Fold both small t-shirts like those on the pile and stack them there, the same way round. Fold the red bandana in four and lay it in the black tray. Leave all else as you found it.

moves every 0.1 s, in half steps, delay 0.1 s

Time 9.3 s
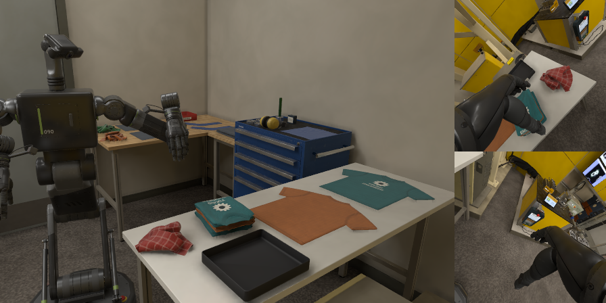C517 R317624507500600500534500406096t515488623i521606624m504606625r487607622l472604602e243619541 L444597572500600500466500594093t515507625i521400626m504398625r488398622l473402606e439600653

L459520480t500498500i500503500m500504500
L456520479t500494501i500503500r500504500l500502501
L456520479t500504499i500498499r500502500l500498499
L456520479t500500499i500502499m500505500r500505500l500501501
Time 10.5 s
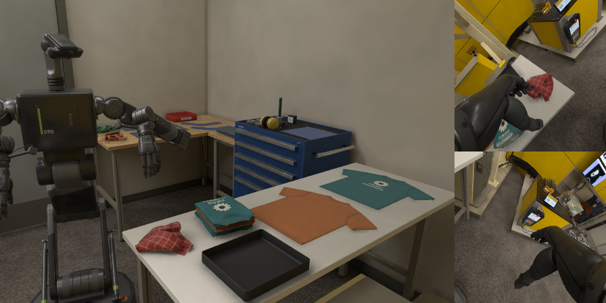C517 R317624507500600500534500406096t515488623i521606624m504606625r487607622l472604602e243619541 L418611560500600500466500594068t515496625i521413625m504413625r488412621l473411609e442599643

L454524476501500502500t500496500m500503500l500503500
L458522476t500496500i500505500m500504500r500505500l500504500
L472514484t500496500i500503500r500503500
Lt500496500
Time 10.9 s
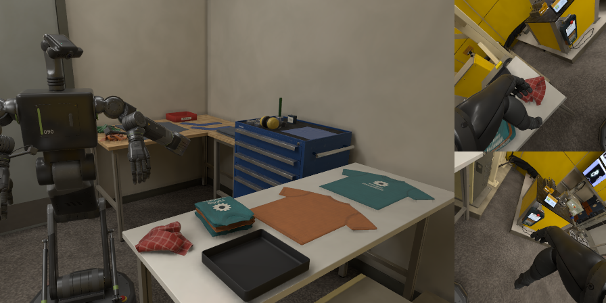C517 R317624506500600500534500406096t515488623i521606624m504606625r487607622l472604602e243619541 L410615555499600500466499594058t515491625i521418625m504417625r488418621l473416609e440604635

L497498499t500492500i500504500m500503500
Lt500499500i500501500m500501500
Li500499500
Li500498500
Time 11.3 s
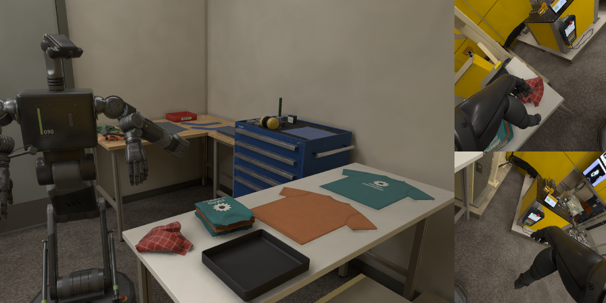C517 R317624506500600500534500406096t515488623i521606624m504606625r487607622l472604602e243619541 L409616555499600500466500594053t515487625i521419625m504420625r488418622l472416609e440604635

Lt500501500
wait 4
R500500500t500503501i500498501m500499500r500499500l500499500 L496500498i500501500
R502502499t500509502i500496501m500497500r500497500l500498501 L493504495t500499500r500501500l500501500
Rt500503501i500499500m500499500 L492506493
R501504497t500510502i500494501m500495500r500497500l500498501 L491508492l500501500
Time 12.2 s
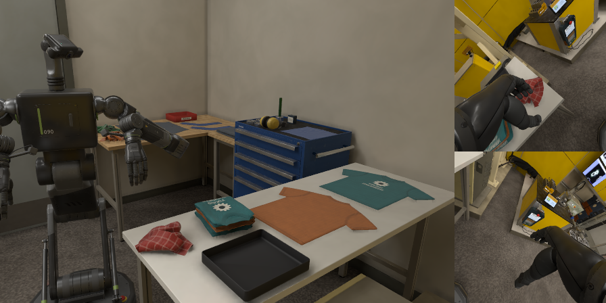C517 R317625506500600500534500406095t515494625i521602625m504605625r488604622l472603603e243620541 L408616554499600500467499594053t515487625i521420625m504419625r488419622l472417609e440605634

R501504497t500498499i500499500m500497500l500498501 L491508492m500501500
R502504496t500499499i500498500r500498500l500501500 L489508493m499500500r500501500l500501500
R502504496t500499500i500499500r500498500l500499501 L489508493t500495500i500503500m500501500
R502504496t500501500i500497500m500497500r500498500l500501500 L488510491t500498500i500502500m500501500r500501500l500501500
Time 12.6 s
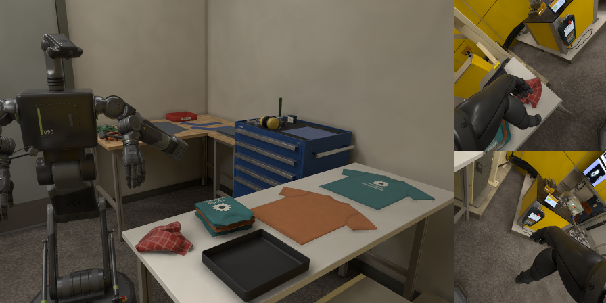C517 R317626506500600500534500406092t515494624i521600625m504602625r488602622l472602603e244620541 L407618553499600500466500594052t515487625i521420625m504420625r488420622l472418609e439607632

R503504498t500504501m500499500r500497500l500496502 L488512491t500495500i500503500m500502500
R503504498t500512501i500495501m500497500r500495500l500495502 L488510491t500500499i500501500m500501500r500501500l500501500
R502504496t500502499i500498500m500496500l500497501 L488510491t500501500i501500500m500501500
R501504497t500505500i500496500m500497500r500495500l500498501 L487512489t500501500m500501500r500502500l500501500
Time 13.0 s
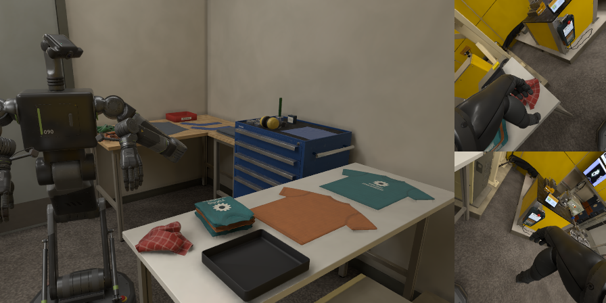C517 R318627505500600500534500406080t515502626i521595626m504599625r488597622l472595607e244620541 L404621551499600500466499594046t515483624i521423626m504421625r488420622l472419609e437609630

R501504497t500496499i500500499m500498500r500498500 L487514489
R503506498t500502500i500496500m500495500r500496500l500499501 L487512489i500501500l500501500
R502506496i500497500 L485512490m500501500
R502506496t500503500i500495500m500495500r500495500l500497501 L485512490499500498500r500501500l500501500
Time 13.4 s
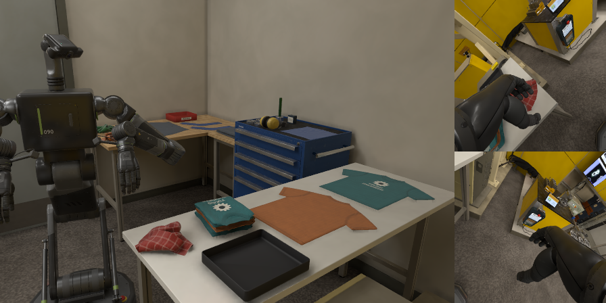C517 R319628505500600500534500406076t515502625i521592625m504594625r488593622l473593608e244620541 L402623549499600500466499594046t515484624i522423626m504422625r488422622l472420609e435612628

R502504496t500503500m500495500 L485514490t500495500i499503500m500501500
R504504495t500507500i500496500m500498500r500495500l500496501 L487512489t500498500i499501500m500502500r500502500l500501500
R504504495t500519499i500490500m500495500 L487512489t500495500i500503500l500501500
R502504496t500501500i500495500r500496500l500496501 L487512489t499500500i500501500m500501500l500502500
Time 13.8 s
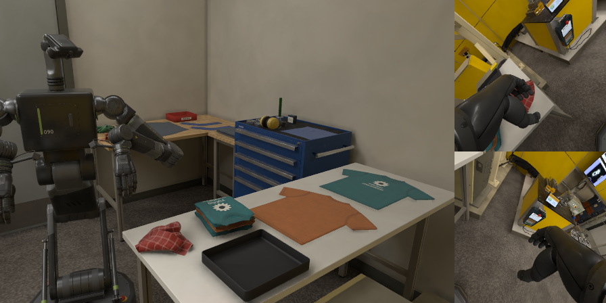C517 R320629504500600500534500406065t515508625i521587625m504589625r488587622l473589609e245621541 L399626547500600500467500594042t515481625i521425626m504424625r488424622l472421609e433614626

R503506498502500499500t500499500m500495500r500497500l500497500 L487514489t500501500i501500500
R503506498t500501500i500498500m500498500r500496500l500496500 L487514489t500501500i500499500m500501500r500501500
R502506496t500501499i500499500m500498500r500498500l500499500 L487512489
R502504496t500502500i500497500m500498500r500496500l500496500 L488510491i500501500m501500500l500501500
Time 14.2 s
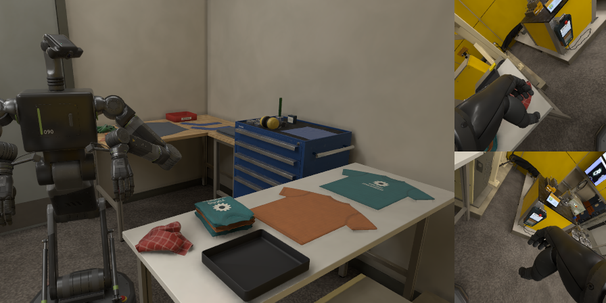C517 R321630504500600501534500406055t515513625i521581625m504584625r488583622l473585609e245621542 L397629545500600500466500594041t515481625i521425626m504425625r488425622l472423609e431616624

R503504498t501513498i500491499m500494499l500497500 L486512492i500501500m500501500
R503504498t500503500i500496500m500496500r500496500l500496500 L488512491t500499500m499500500r500501500
R503504498m500495500r500497500l500498500 L488512491i500501500m500501500
R502504499t499501500i500499500m500499500r500496500l500496500 L488510491l500501500
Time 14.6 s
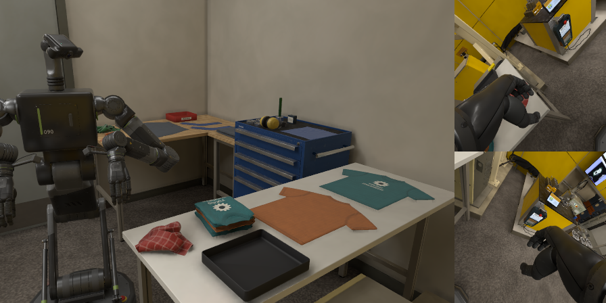C517 R321632503500600500534500406043t516520624i521575625m504579625r488579622l472581609e245621542 L395632543500600500466500594040t515481625i521426626m504426625r488425622l472423609e429618622

R502504499t499500500i500499500m500499500r500498500l500498500 L489510493t500499500m500501500
R501504497t500503500i500498500m500499500r500497500l500497500 L489508493r500501500
R502504496t501513498i500493499m500496500 L492508493i500501500m500501500
Rt500502500i500498500m500496500r500497500l500497500 L492508493m500499500l500501500
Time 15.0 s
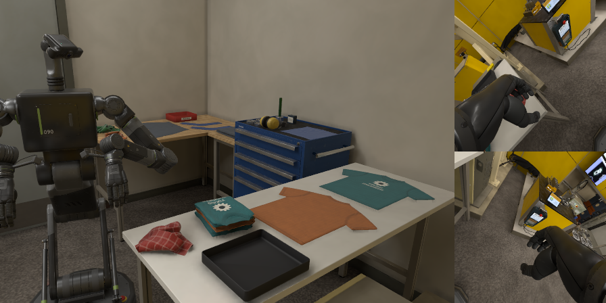C517 R322633502500600501534500406040t515520624i521574625m504577625r488576622l472577609e246622542 L392634541500600500467500594038t515480625i521427626m504427625r488426622l472424609e427620621

R503502498t500499500m499500500 L492508493t500499500m500501500
Rt499495501m500498500 L493506495
hold
L497500499
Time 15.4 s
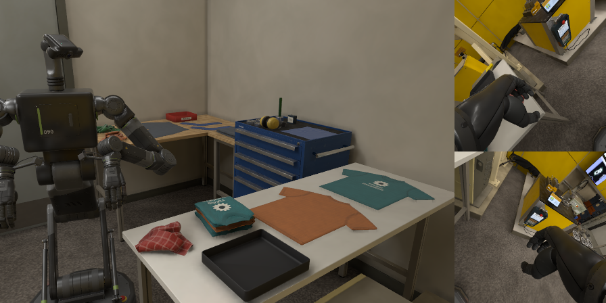C517 R322633502500600501534500406036t515522624i521572625m504574625r488573622l472575609e246622542 L391636540500600500467500594037t515479625i521428625m504427625r488427622l472425609e426621620

hold
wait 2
B500501500
B500505501
B500512502
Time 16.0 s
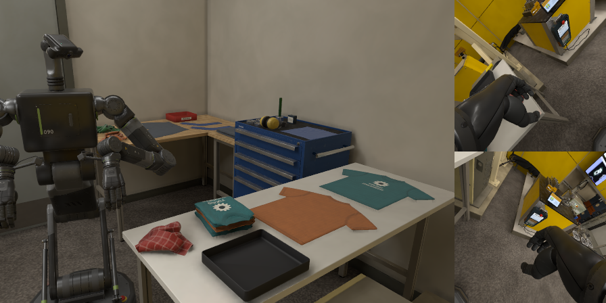C517 R322633502500600500534500406036t515522624i521572625m504573625r488573622l472575609e247622542 L391636540500600500467500594036t515479625i521428625m504428625r488427622l472425609e427621621

B501518504
L506500503500500500500 B501524505
B501530506
B501536507
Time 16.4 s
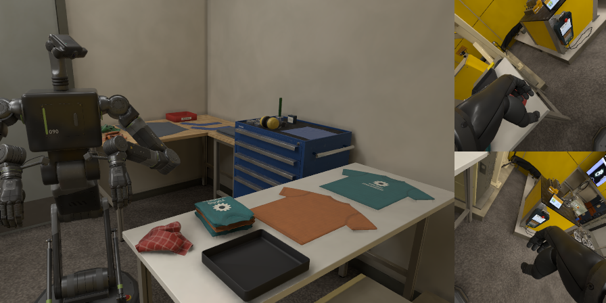C517 R331633505500600501535500406036t515522624i521572625m504573625r488573622l472575609e257622544 L400636543500600500465500594036t515479625i521428625m504428625r488427622l472425609e436621625

B501541508
B501546509
B501551510
B502555511
